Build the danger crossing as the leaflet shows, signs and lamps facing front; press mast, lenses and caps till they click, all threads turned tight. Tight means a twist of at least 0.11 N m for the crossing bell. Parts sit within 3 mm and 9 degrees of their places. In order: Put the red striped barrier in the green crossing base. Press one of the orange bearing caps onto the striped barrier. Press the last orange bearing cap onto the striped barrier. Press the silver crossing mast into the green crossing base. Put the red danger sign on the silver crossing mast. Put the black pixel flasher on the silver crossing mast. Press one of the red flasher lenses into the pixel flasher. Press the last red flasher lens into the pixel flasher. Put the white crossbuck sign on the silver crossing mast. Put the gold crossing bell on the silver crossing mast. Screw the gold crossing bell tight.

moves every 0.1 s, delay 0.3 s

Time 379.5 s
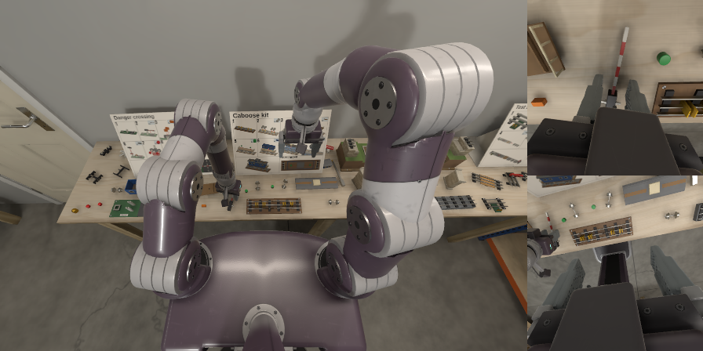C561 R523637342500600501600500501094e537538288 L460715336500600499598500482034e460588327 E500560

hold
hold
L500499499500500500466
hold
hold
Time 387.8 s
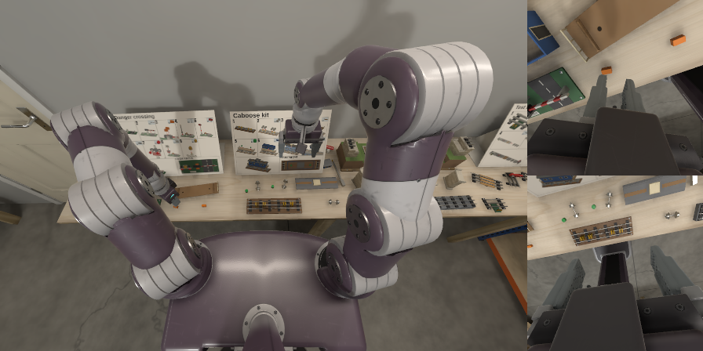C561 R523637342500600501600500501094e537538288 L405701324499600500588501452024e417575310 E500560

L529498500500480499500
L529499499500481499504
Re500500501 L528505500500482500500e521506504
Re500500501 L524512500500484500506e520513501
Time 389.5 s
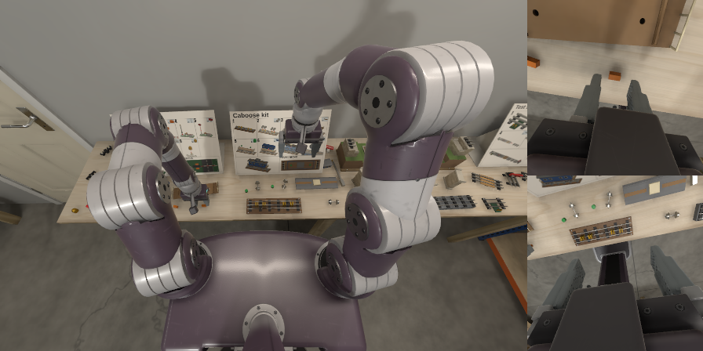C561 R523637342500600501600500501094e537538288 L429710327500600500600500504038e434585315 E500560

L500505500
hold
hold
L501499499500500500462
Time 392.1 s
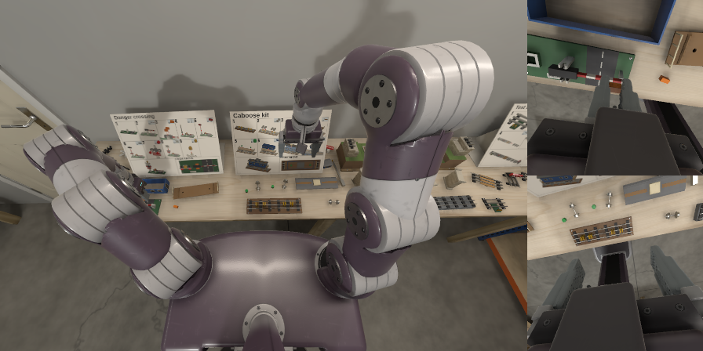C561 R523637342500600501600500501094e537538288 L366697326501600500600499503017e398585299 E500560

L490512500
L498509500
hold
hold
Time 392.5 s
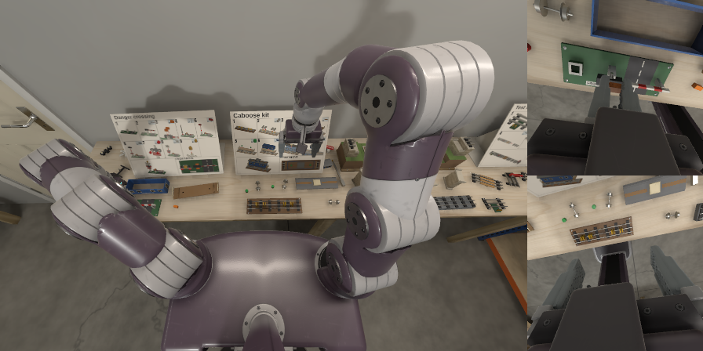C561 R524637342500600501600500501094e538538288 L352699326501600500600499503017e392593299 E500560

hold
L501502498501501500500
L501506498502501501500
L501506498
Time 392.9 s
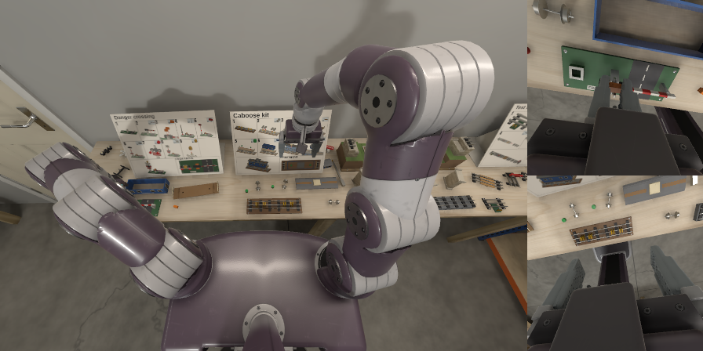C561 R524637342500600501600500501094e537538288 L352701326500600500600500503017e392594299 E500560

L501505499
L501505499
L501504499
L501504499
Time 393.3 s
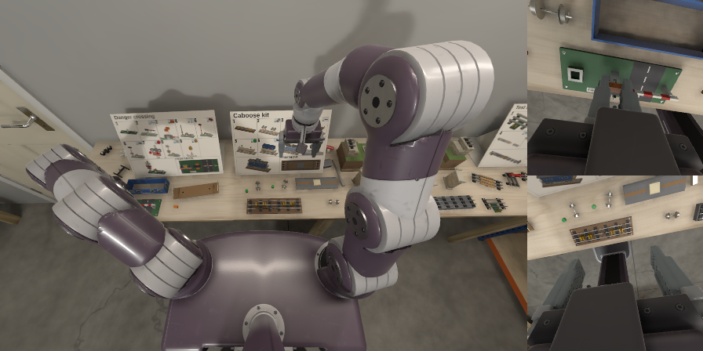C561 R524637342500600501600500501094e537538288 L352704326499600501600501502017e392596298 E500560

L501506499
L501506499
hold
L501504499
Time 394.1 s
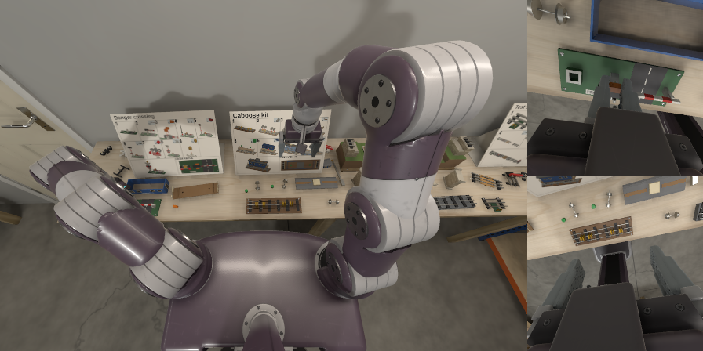C561 R523637342500600501600500501094e537538289 L351705326499600501600501502017e391597299 E500560

hold
L501497499501501500513
hold
L501498499500500500500
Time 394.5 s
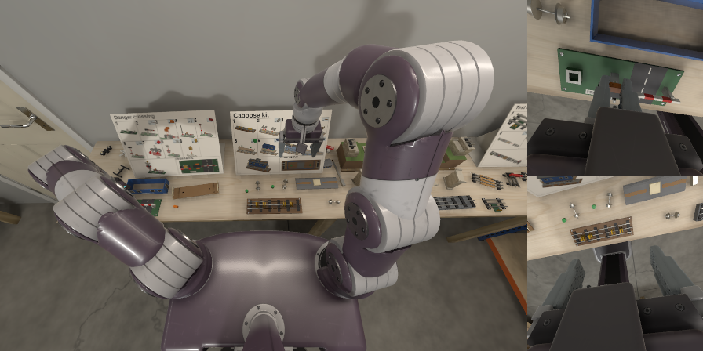C561 R524637342500600501600500501094e538538288 L352705325499600501600501502017e392596298 E500560

hold
hold
hold
hold
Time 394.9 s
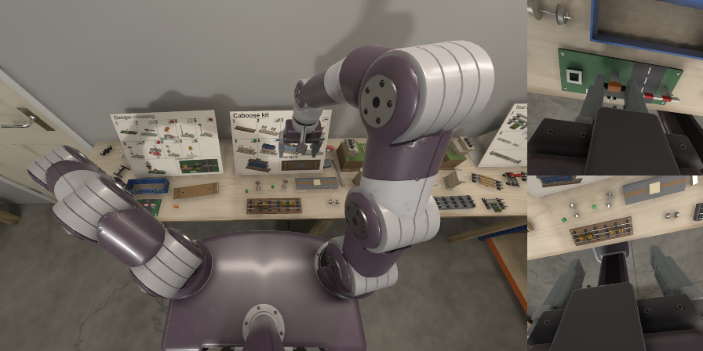C561 R524637342500600501600500501094e537538288 L352704326499600502600501502030e391596298 E500560

L503492498
L508486498500501500500
L522488497500503500500
L538494495500504500500
L546497495499505500500
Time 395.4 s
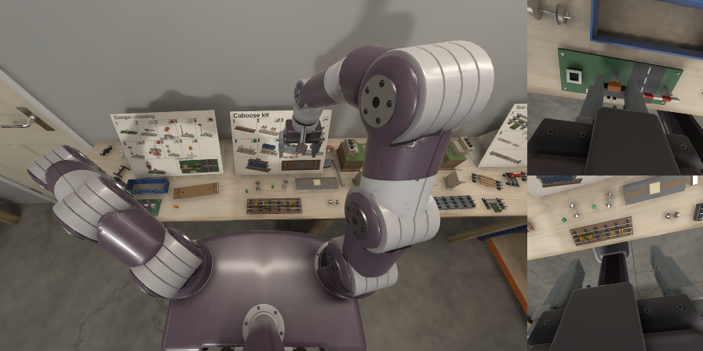C561 R524637342500600501600500501094e538538288 L352703325499600502600501501030e393593298 E500560

L548497494499506500500
L549498494499507499500
L550498494499507499500
L550498494499506499500
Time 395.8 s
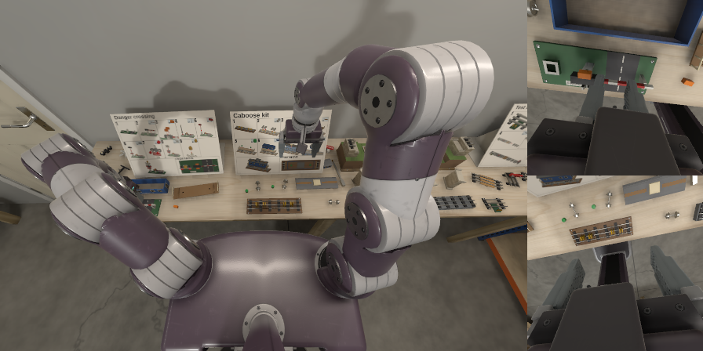C561 R524637342500600501600500501094e537538288 L368700324499600501600501495030e401584300 E500560

L547499494500506499503e524491504
L539507494500505499500e518500505
Re500500499 L528515495500503499505e511510507
L515516497
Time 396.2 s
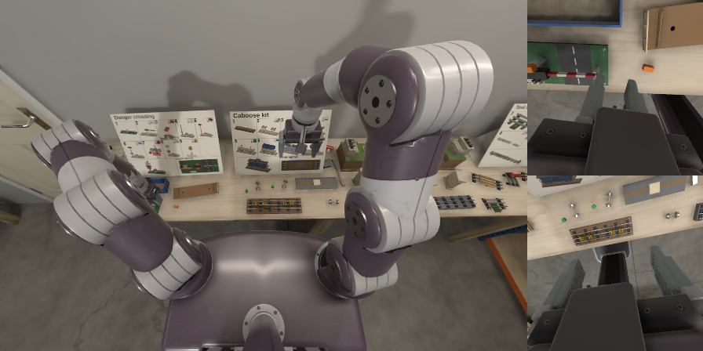C561 R523637342500600501600500501094e537538288 L389700323499600500599501485030e411579302 E500560

L506513499
L501507500
hold
hold
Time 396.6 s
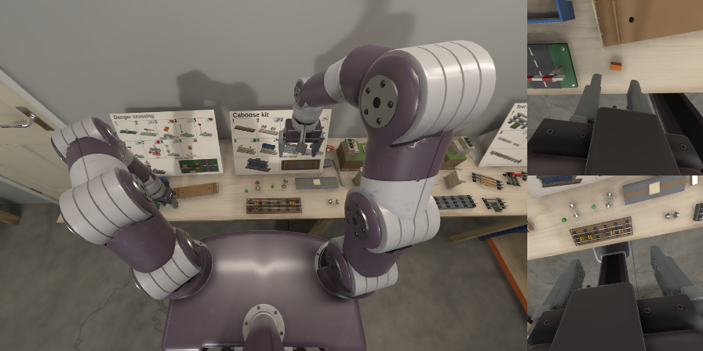C561 R523637342500600501600500501094e537538288 L398705322500600500598500482038e413583305 E500560

hold
L501504500
L500510501
L500514501
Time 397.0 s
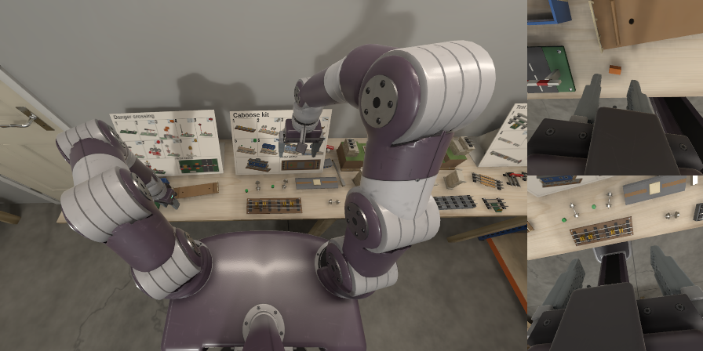C561 R523637342500600501600500501094e537538288 L398707322500600500598500482038e413583305 E500560

L500514501500499500500
L501511500
L501508499
L501504499
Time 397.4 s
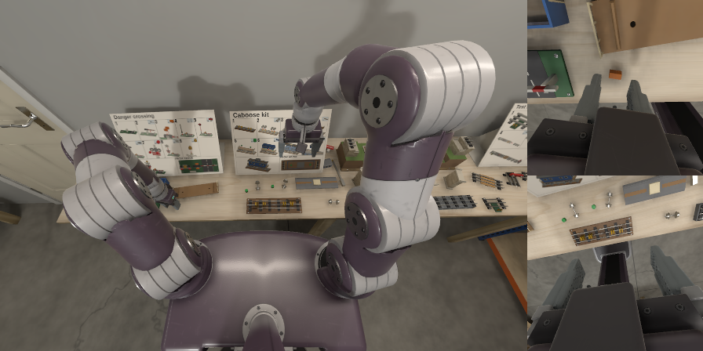C561 R523637342500600501600500501094e537538288 L398712322500600500598500482038e412588306 E500560

hold
hold
L501499500500500500462
hold
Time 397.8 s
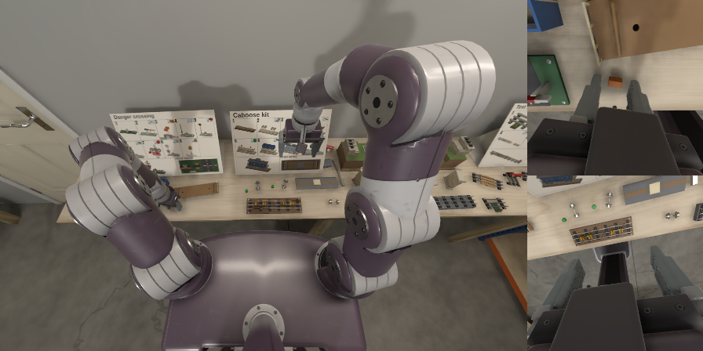C561 R523637342500600501600500501094e537538288 L398715323500600500598500482038e411591307 E500560

hold
hold
hold
hold
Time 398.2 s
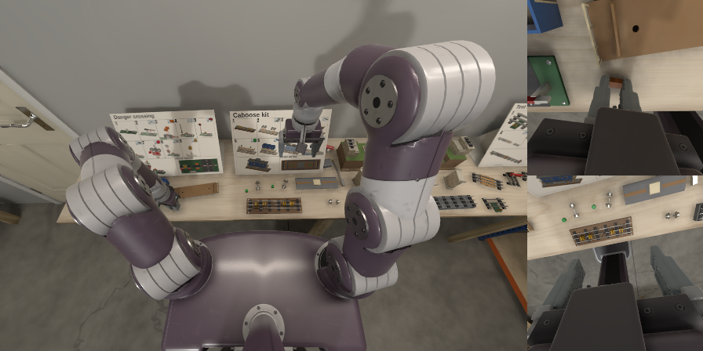C561 R523637342500600501600500501094e537538288 L398715323500600500598500482017e412591307 E500560

L500491499
L497482499
L485476498500498500500
L471474496500496500500
L461475496500495500500
L456478496500495500500
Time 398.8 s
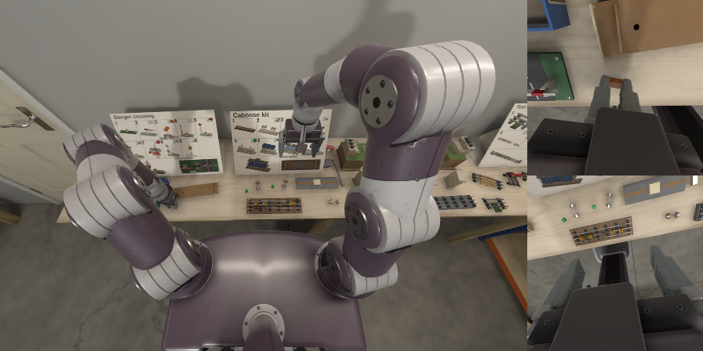C561 R523637342500600501600500501094e537538288 L395709322500600500599500483017e411586305 E500560

L453481495500495501500
L452484495500494501500
L452488494500494501500
L452493493500494501500
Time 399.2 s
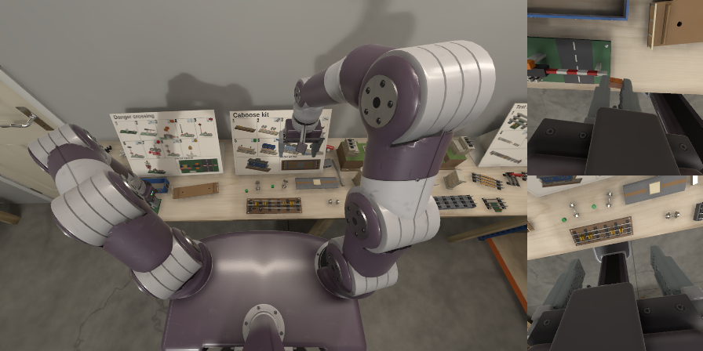C561 R523637342500600501600500501094e537538288 L377699321500600501600500491017e403581298 E500560

L458500493500495501500
L467505495500496501500
L481510497
L493512498
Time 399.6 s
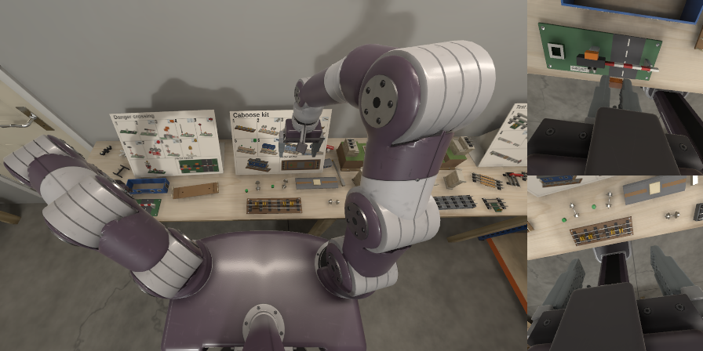C561 R523637342500600501600500501094e537538288 L357696318500600501600500499017e394585294 E500560

L500507499
hold
hold
hold
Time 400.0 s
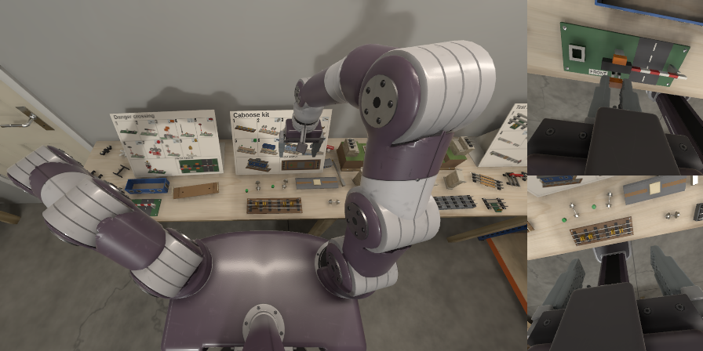C561 R524637342500600501600500501094e538538288 L352701317500600501600500501017e391590293 E500560

hold
L501503499501499500500
L501506499
L501507498
L501505499
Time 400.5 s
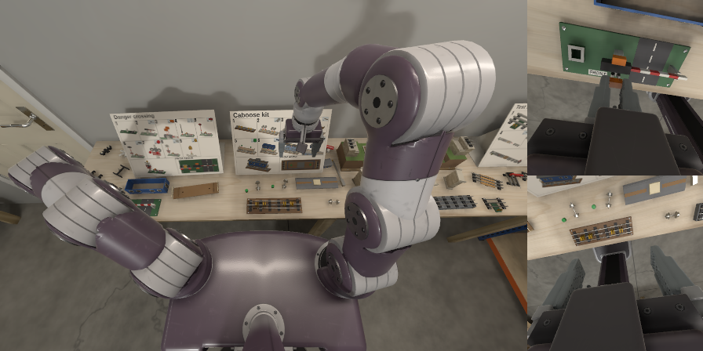C561 R524637342500600501600500501094e537538288 L352701317499600501600501501017e391591293 E500560

L501504499
L501504499
L501505499
L501507499
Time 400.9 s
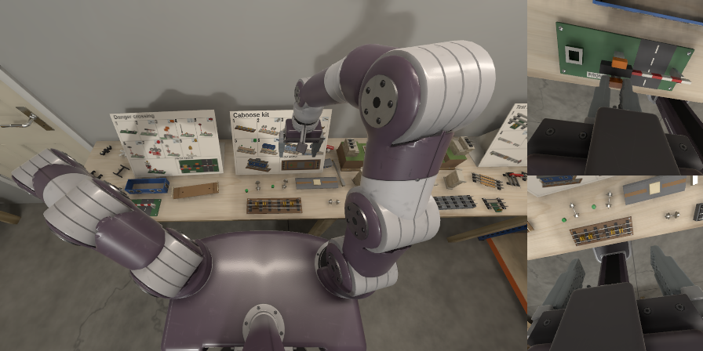C561 R524637342500600501600500501094e538538288 L352704317500600502600500502017e391593294 E500560

hold
hold
L501504499
L501502499
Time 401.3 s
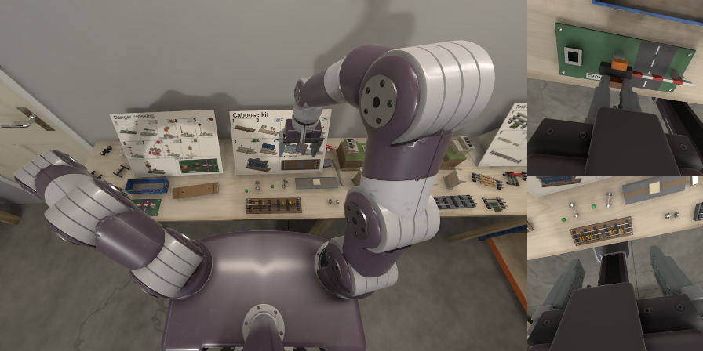C561 R523637342500600501600500501094e536538289 L351705317499600502600501502017e389594294 E500560

L501499499
L501498499
L501497499
hold
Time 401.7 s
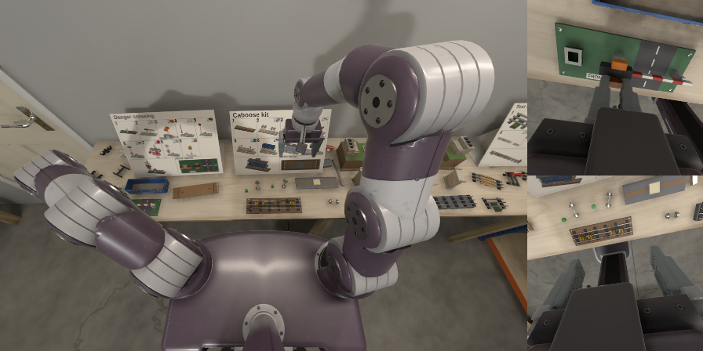C561 R523637342500600501600500501094e537538288 L352704317499600502600500502017e390593294 E500560

hold
L501497499501500500513
hold
hold
hold
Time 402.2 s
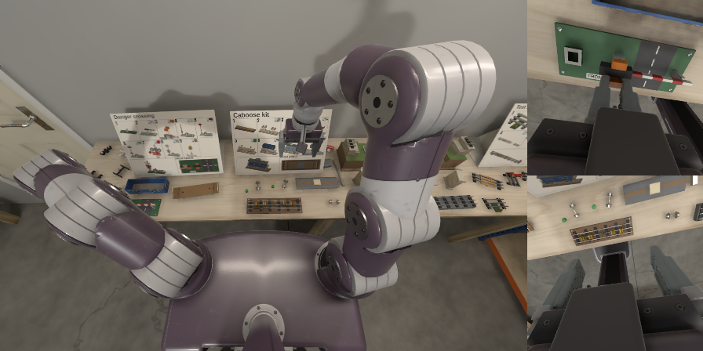C561 R524637342500600501600500501094e538538288 L352704317500600502600500502017e391593293 E500560

hold
hold
R510505502500499500500 L504491500
R521512506500498500494 L511484502
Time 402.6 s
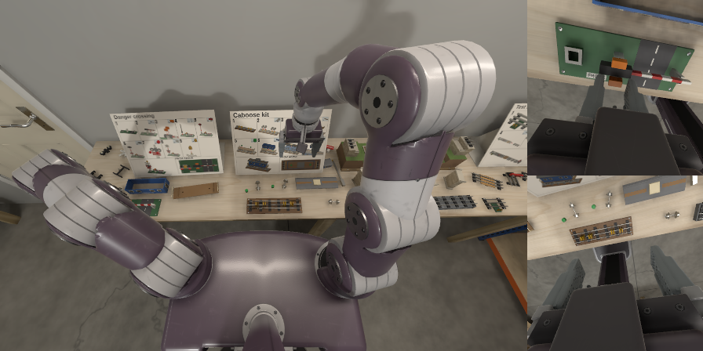C561 R524637342500600501600500501094e537538288 L352704317500600502600500502030e391593293 E500560

R532518510499498499500 L527481508
R540522512499497499485 L542483514499500500500
R543525514499497499500 L550485516
R544526514499497498488 L552485517
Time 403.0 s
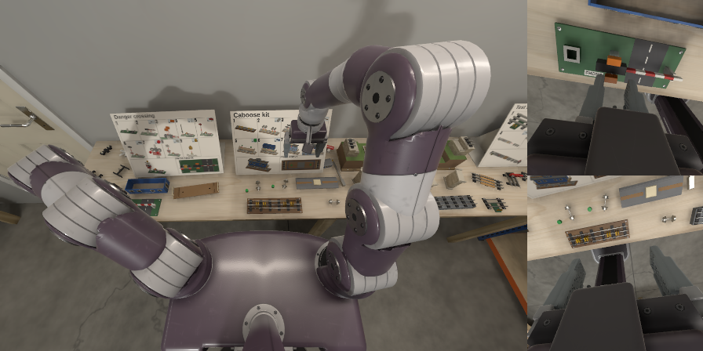C561 R531641345501600500600499503088e540540293 L358699319499600503600501502030e395587295 E500560

R543525514500496497500 L552485516
R543524513500496497489 L552485516
R543524513500497498500 L552485516
R544526514499497498488 L552485516
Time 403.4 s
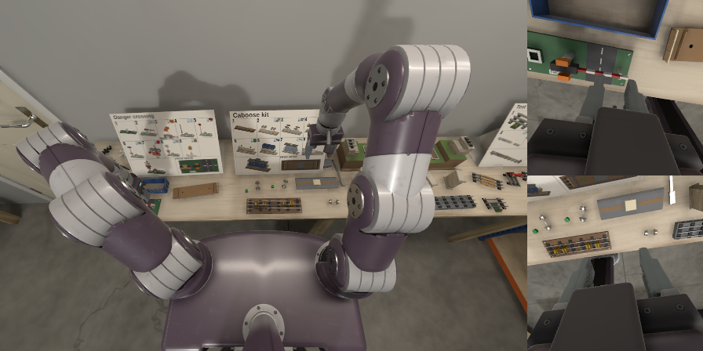C561 R549653351503600498600498508065e546547303 L378693327499600502600501502030e406577300 E500560

R544526514499497497500 L549486515499500499500
R544525515500496497489 L544487514
R543525514500496498500 L535490511
R541525513500497498488 L525493507
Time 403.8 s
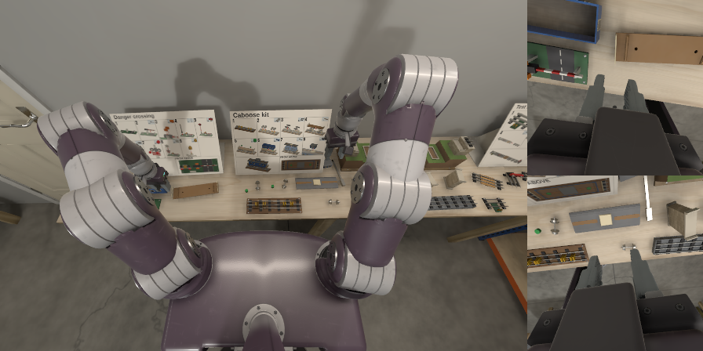C561 R567664358505600496599495513042e555556313 L399687334499600501600501502030e420570304 E500560

R532527510500497498500 L513496503
R522528507500498499495 L504498501
R511523504500499499500
R504516501
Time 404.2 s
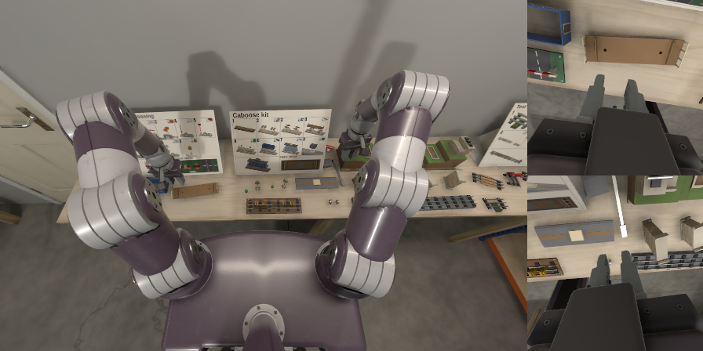C561 R583675364507600494598494518019e565569320 L410684338499600501600501502030e427567305 E500560

R500508499
hold
R500499499
hold
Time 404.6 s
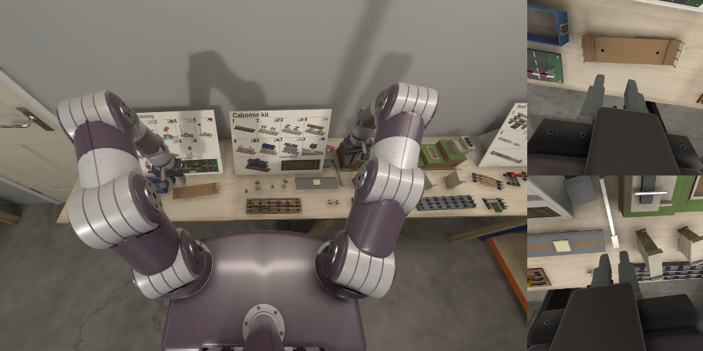C561 R587683365508600494598494519014e567575323 L410684338500600501600500502030e427567305 E500560

hold
hold
hold
R500498498 L499500499
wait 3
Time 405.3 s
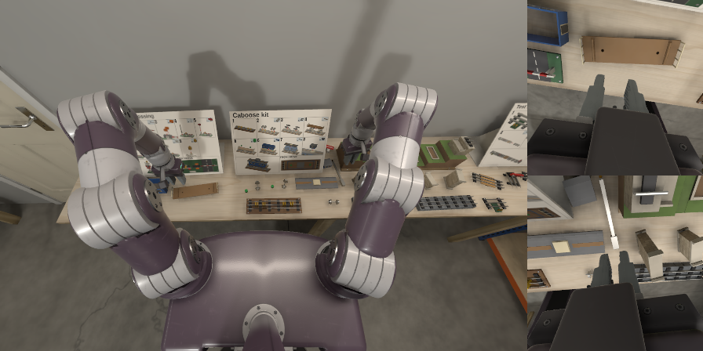C561 R587683365508600494598493519014e567575323 L410684339500600501600500502030e427567305 E500560

R501506500501500501500
R502514500502499502500
R502522500502499502500
R501528500502500502500
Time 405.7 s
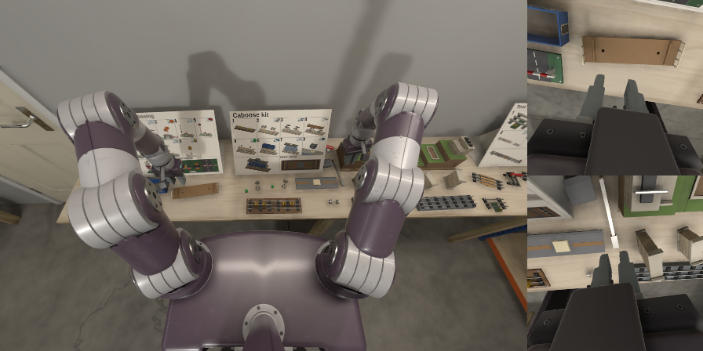C561 R587684365507600495598494519014e568576324 L410684339500600501600500502030e427567306 E500560

R501530500
R501528499501499501500
R500526499
R500523499
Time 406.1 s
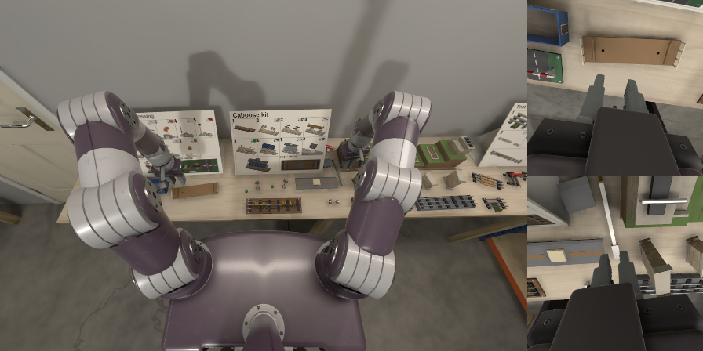C561 R587695366505600497598496519014e570584326 L410684339500600501600500502030e427567305 E500560

R500518499
R500513499
hold
R500501499
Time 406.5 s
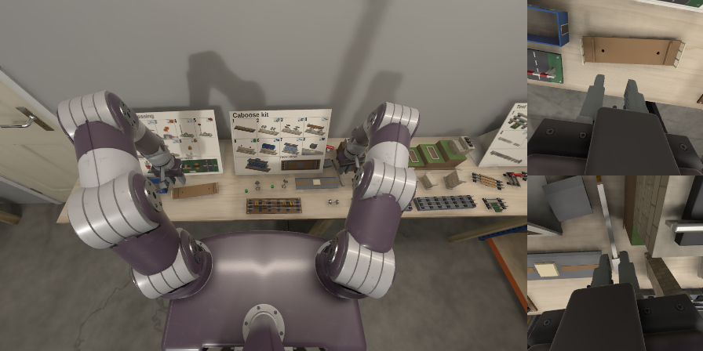C561 R588706366504600497598497520014e571592328 L410684339500600501600500502030e427567305 E500560

hold
hold
hold
R500504499
R500509498
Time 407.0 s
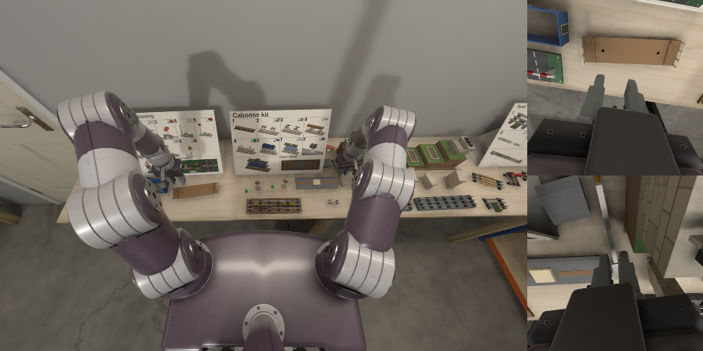C561 R588708366504600497598496520014e572594329 L410684339500600501600500502030e427567305 E500560

R500512497
R500513498
R500511498
R500508499
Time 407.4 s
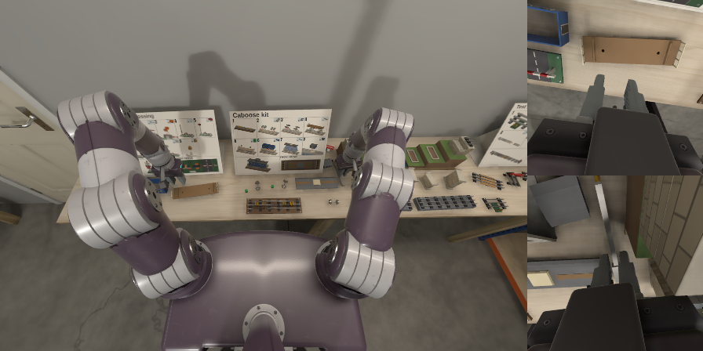C561 R588711365504600497598497520014e572597329 L410684339500600501600500502030e427567305 E500560

hold
hold
R500499499
R500499499500500500486
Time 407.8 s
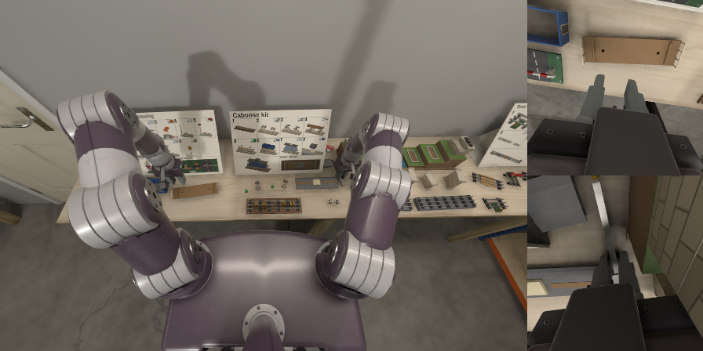C561 R588715365504600497598497520014e572600330 L410684339500600501600500502030e427567305 E500560

hold
hold
hold
hold
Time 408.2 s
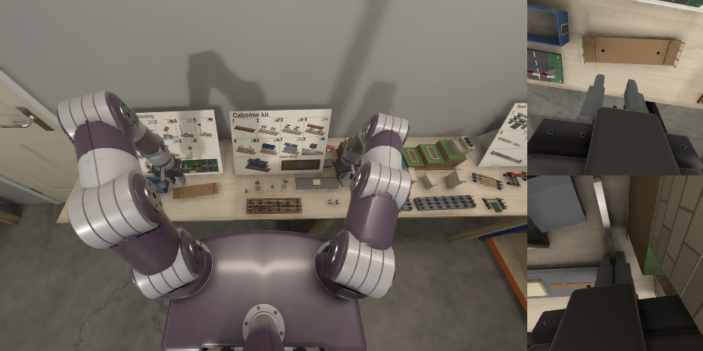C561 R588715365504600497598497520006e572600330 L410684339500600501600500502030e427567305 E500560

hold
R500490499
R500480499
R499471498
R498465497
R494461491
